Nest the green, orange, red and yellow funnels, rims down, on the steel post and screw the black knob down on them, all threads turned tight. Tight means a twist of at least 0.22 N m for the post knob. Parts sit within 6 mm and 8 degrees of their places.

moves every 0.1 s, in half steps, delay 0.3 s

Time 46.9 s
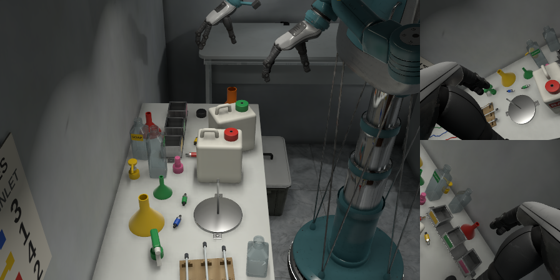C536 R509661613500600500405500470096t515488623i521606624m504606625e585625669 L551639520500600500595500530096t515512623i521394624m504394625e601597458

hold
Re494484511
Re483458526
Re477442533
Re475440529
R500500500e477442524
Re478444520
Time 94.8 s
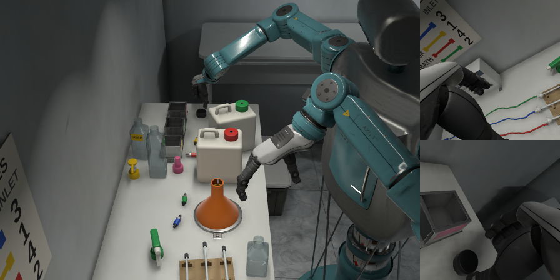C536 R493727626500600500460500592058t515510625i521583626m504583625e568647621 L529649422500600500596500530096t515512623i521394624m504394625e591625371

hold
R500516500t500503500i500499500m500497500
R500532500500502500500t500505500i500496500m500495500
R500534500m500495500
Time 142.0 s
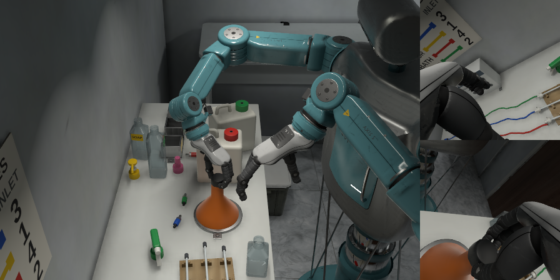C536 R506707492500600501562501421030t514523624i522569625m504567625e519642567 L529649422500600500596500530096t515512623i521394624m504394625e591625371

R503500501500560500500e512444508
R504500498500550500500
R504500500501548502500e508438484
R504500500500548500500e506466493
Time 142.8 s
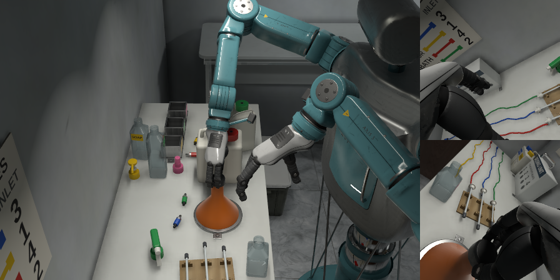C536 R506707493501600500467501406030t514523624i521569625m504567625e525623577 L529649422500600500596500530096t515512623i521394624m504394625e591625371

R504500498501588502500
R504500498501600502500
R503500497501602502500t507529491e472512416
R503498497503592501500
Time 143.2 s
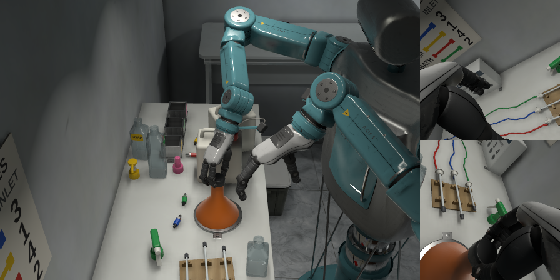C536 R506707493501600500428501430030t514523624i522569625m504567625e524633580 L529649422500600500596500530096t515512623i521394624m504394625e591625371

R503498497503576501500
R502498499503548501500t511529491
R502498499501520502500
Rt514530490
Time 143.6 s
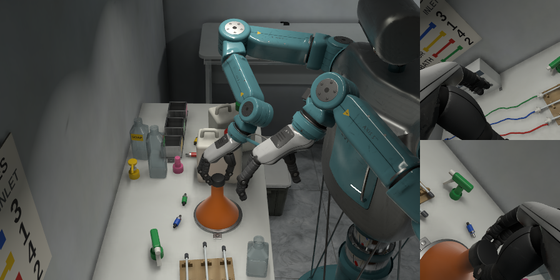C536 R506707493501600500400501492030t511523624i522569625m505568625e519637566 L529649422500600500596500530096t515512623i521394624m504394625e591625371

hold
R502498499502504499500
R502498499502524499500t515530490e497498476
R500498500500552500500
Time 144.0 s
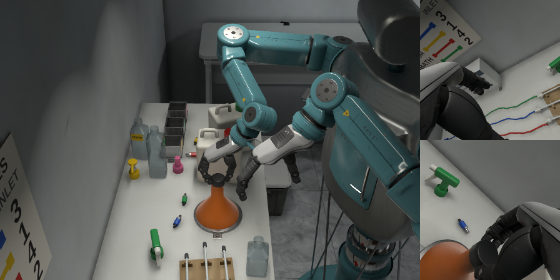C536 R506707492500600500400500506030t510523624i523568626m505569625e518639561 L529649422500600500596500530096t515512623i521394624m504394625e591625371

R500498500500558500500
R503500501502548499500
R503498503502530499500m499487496
Rt513528490m499487495
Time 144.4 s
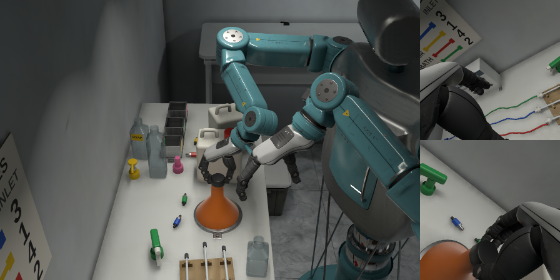C536 R506706492500600500404500528029t514524624i523568625m505569626e518639556 L529649422500600500596500530096t515512623i521394624m504394625e591625371

hold
hold
R504500505500502500500t509519495i498488496m500491497
R504498505500500500500t502504499i499497499m500498499
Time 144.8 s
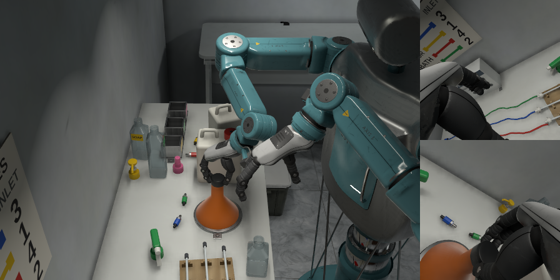C536 R505706492500600500410500543029t514524624i523568625m504570626e517641551 L529649422500600500596500530096t515512623i521394624m504394625e591625371

R504498505502500499500t500499500i500501500m500501500
R502496504502498499500t500498500i500501500m500501500
R502494504t500498500i500501500m500501500e501490502
R502490504t500498500i500501500m500502500e501486502
R501472502500494500500t500494500i499506500m500506500
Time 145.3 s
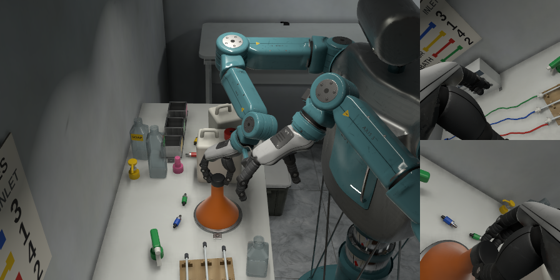C536 R506706492500600500409500541032t514523624i523569626m504572626e517641551 L529649422500600500596500530096t515512623i521394624m504394625e591625371

R502452499500488500500t501488500i499512499m500510499
R507430497500480500500t501485500i498517499m500514499
R518418491502474499500t501486500i498515499m500514499
R537422481502470499500i499509500m500509500e509446505
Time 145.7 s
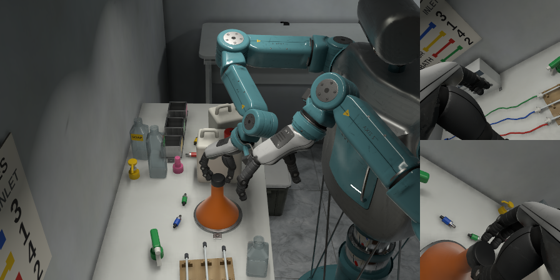C536 R506704493500600500408500539039t514520624i523573626m504575626e517638552 L529649422500600500596500530096t515512623i521394624m504394625e591625371

R554436474500472500500e513434488
R550458475500478500500e513446484
R538474482499486498500i500499500
R520490490
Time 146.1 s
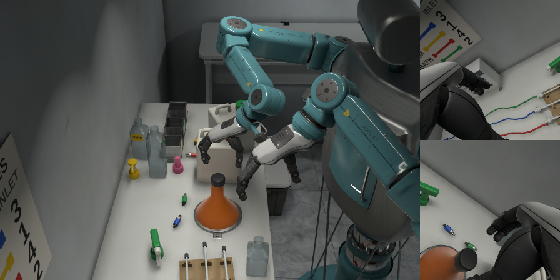C536 R510688490500600501402500522073t515503624i521591625m504591625e519629555 L529649422500600500596500530096t515512623i521394624m504394625e591625371

hold
hold
hold
hold
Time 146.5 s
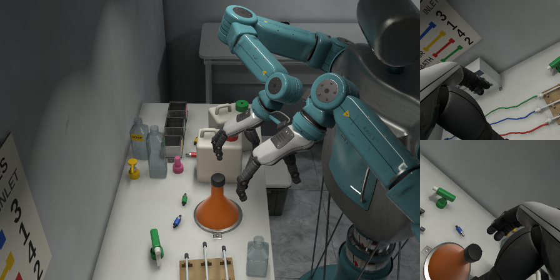C536 R518681486500600500401500511075t515502624i521592625m504592625e521621552 L529649422500600500596500530096t515512623i521394624m504394625e591625371

hold
hold
hold
hold
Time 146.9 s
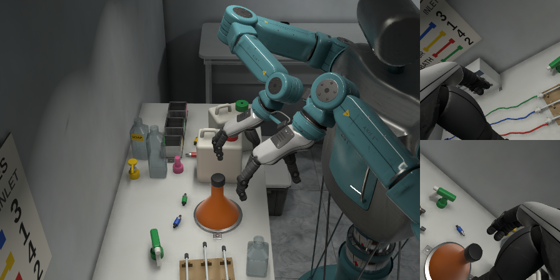C536 R518681486501600500401501511075t515502624i521592625m504592625e521621552 L529649422500600500596500530096t515512623i521394624m504394625e591625371

hold
hold
hold
hold
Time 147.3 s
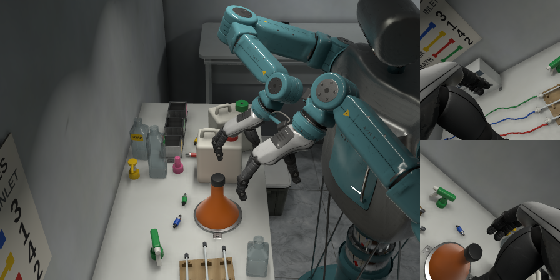C536 R518681486501600500401501511075t515502624i521592625m504592625e521621552 L529649422500600500596500530096t515512623i521394624m504394625e591625371

hold
hold
hold
hold
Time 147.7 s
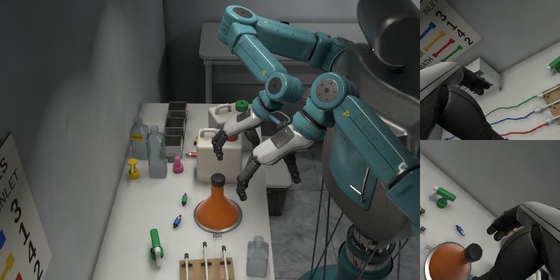C536 R518681486501600500401501511075t515502624i521592625m504592625e521621552 L529649422500600500596500530096t515512623i521394624m504394625e591625371

done
